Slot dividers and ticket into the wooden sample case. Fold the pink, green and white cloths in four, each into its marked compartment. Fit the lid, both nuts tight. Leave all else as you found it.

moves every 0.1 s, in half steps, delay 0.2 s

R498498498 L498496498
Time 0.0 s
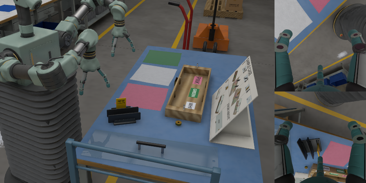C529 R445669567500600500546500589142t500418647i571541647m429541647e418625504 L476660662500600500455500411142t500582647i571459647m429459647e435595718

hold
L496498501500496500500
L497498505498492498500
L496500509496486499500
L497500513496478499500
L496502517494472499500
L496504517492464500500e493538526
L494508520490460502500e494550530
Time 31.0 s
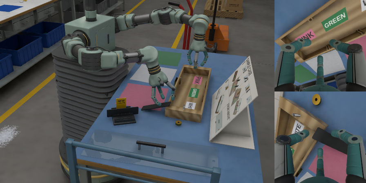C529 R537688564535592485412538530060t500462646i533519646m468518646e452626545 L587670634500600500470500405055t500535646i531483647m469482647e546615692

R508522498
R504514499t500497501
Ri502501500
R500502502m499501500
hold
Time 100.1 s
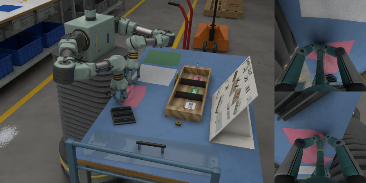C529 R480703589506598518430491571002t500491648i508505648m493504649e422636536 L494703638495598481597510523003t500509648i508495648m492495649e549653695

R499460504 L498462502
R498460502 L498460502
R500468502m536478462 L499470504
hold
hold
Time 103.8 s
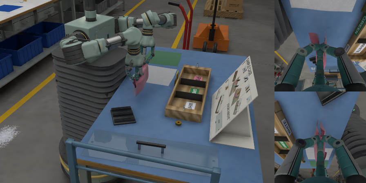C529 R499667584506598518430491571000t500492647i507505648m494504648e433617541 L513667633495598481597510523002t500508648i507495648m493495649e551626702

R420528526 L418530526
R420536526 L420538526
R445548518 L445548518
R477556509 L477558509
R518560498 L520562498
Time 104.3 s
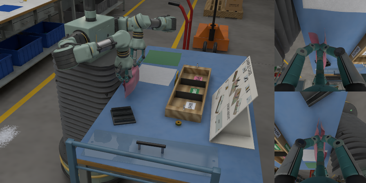C529 R485672588506598518430491571000t500492647i507505648m494504648e425620538 L499672637495598481597509523002t500508648i507495648m493495649e550630697

R551560489 L551560489
R574556482 L574556484
R583552478e564516511 L584552480
R587550477 L587550479
R587550477 L587550479
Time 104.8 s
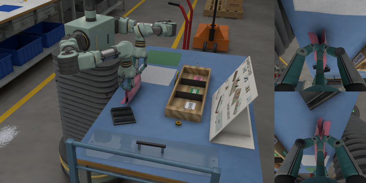C529 R492685586505598518430491571000t500492647i507505648m494504648e428627538 L506685635494598482597510523002t500508648i507495648m493495649e551639699

R587550477 L589550478
R587550477 L589550478
R585548477 L586548479
R579546478 L580544480
R564536482 L564534484
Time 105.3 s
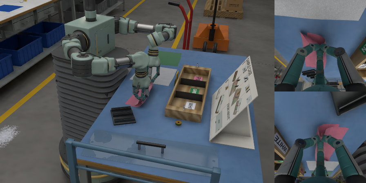C529 R512697580505598519430490571000t500492647i507505648m494504648e444632542 L526697629494598482597510523002t500508648i507495648m493495649e553646706

R546524488t500531477i462477461m536479463 L547526490t500466475i462523461m540524460
R525512494t500522484i471482474m526484475 L525512494t500477483i471518474m530518473
Rt500501495i494495492m505497492 Lt500498494i494505491m507505491
Rt500486499i512506498m487506498 L502500502t500514499i511494498m489495498
Rt500484500i515508499m484508500 Lt500516500i514492499m486492499
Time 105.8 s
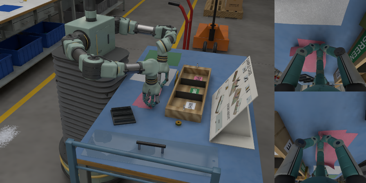C529 R522702577505598518430490571000t500491647i507505648m494504647e451635544 L536702627494598481597510523002t500509648i508495648m492495648e552648706

Rt500483502i517510501m482510502 Lt500516501i516490501m484491501
Rt500493501i509505501m491505502 Lt500507500i509495501m491495501
Rt500499501i503501501m498502501 Lt500501500i502499501m497498501
Rt500502500i499499501 Lt500498500i499501500m502501500
Lt500492498i491505497m510505497
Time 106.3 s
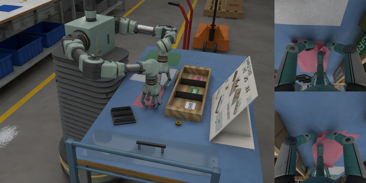C529 R522703577506598518430491571036t500474647i522513646m478513646e452635545 L536703627495598481597510523035t500526646i522487646m478487646e552648706

Rm501499500 Lt500486495i484509492m517510492
Li485509493m516509492
Lt500494498i493504497m507504497
Lt500501501i501499502m499499502
Lt500503502i504497503m496498503
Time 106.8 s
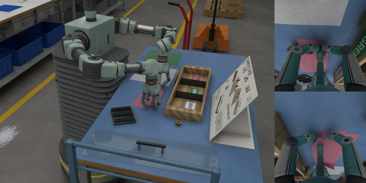C529 R522702577506598518430491571032t500476647i521512647m479512647e452635545 L536703627495598481597510523004t500512642i508496640m492496641e552648707

Lt500503502i504497503m496497503
Lt500503502i504498503m496498503
Li503498502m497498502
Li503498502
Lt500501501i502499501m498499501
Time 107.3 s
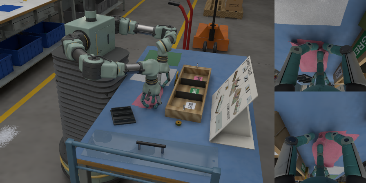C529 R522702577506598518430491571032t500476647i521512647m480512647e452635545 L536703627495598481597510523014t500516645i513492645m488493645e552648706

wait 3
R498484502t500493500i506504500m493504500 L498484502t500502501i502499501m498499501
R496470501t500487500i511507500m488507500 L498470500500502500500t500508501i508496501m492496501
R485446497498500500500 L497454497502514500500t500516501i514492501m485492501
R468430493496500501500t500499500i502501500m498501500 L494448491504532499500t500517500i516491501m484491501
R438418487494500501500t500499500i502501500m499501500 L490458484508558498500m488493500
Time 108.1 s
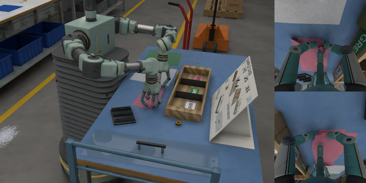C529 R522700577506598518430491571048t500467647i527516647m473516647e452634545 L536700627495598481597510523026t500522647i518490646m482490647e553647706

R411416479491500504500 L489472476510580498500
R390418473489500505500t500498500 L485488470512594497500
R381420471487500505500 L484494467511602495500
R377422470487500505500m499500500 L484498467511606495500
R377422470485500505500 L484498467511608494500
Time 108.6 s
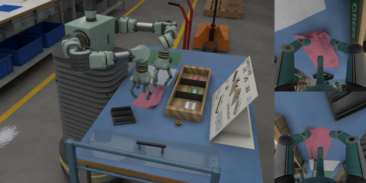C529 R507684573504599512430494572055t500464647i530518647m470518647e440625541 L534694622489599492597509476057t500536647i532482647m468482647e551638698

R379424471487500507500 L485498469508610492500
R388428476487500505500 L483498469506610489500
R408440481489500505500 L483498469506610489500
R434456488 L481498469505608487500
R462474494495500503500 L481500469503608487500
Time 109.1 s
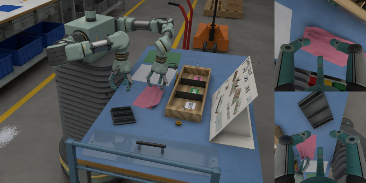C529 R482669566502600503431499572055t500464647i531518647m469518647e418617538 L531694615494600506553508416057t500537647i532482647m468482647e545629683

R483486498 L483500469501608487500e473486461
L483500471497608488500e479488470
L483500471495608489500
L482502473495604489500
L482504475495598489500
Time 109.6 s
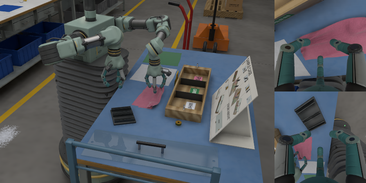C529 R475665564500600500431500572055t500464647i531518647m469518647e410615539 L528694608509599506479508402057t500537647i532482647m468482647e538624673

L485516481496580491500
L491528486496560493500
L494538493497534497500
L498538498
L500530502
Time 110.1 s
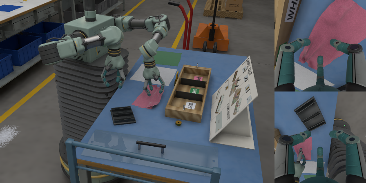C529 R475665564500600500431500572055t500464647i531518647m469518647e411615539 L525699603517598495427509432057t500537647i532482647m468482647e536623671

L499520504
hold
Lt500501500
hold
Lm499500500
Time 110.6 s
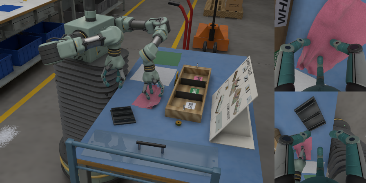C529 R475665564500600500431500572055t500464647i531518647m469518647e411615539 L525703603516598494426509434057t500536646i532482647m469482646e537626671

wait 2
L498504502t500496500i495503499m504502500
L497506505
Lt500496500
L497506505t500496500i496502500m503503500
L497506505t500496500i496502500m503503500
L495506505
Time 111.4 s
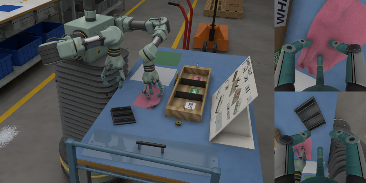C529 R475665564500600500431500572055t500464647i531518647m469518647e411615539 L525703603516598494426508434049t500532646i528484646m472483646e537626671

L495506505t500497501i496502501m503503501
L495506505t500497501
L495506505t500497501i496502500m502503501
L495506507t500496500i495503499m503503500
L495508507t500496500i495503499m503503500
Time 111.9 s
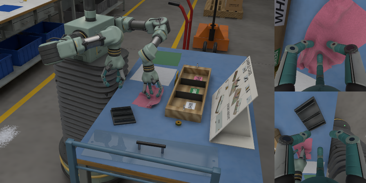C529 R475665564500600500431500572055t500464647i531518647m469518647e411615539 L524703603516598494426508434037t500526646i523487647m477485646e537626671

Lt500497501i495503500m503503501
L495506505t500497501i496502500m502503501
L495506505t500497501i496502500m502503501
Lt500497501i496503500m503503501
L495506505t500497501i496503500m503503500
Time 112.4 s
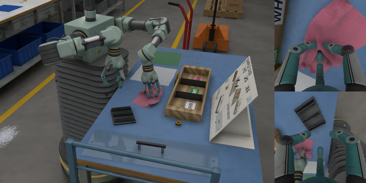C529 R475665565500600500431500572055t500464647i531518647m469518647e411615539 L523703603516598494426508434024t500520646i517490647m482488646e537626671

L495506507t500497501i496503500m503503500
L495508507t500496501i495503500m503503501
Lt500497501i495502500m503503501
L495506507t500497501i495503500m503503501
Lt500496500i495503499m503504500
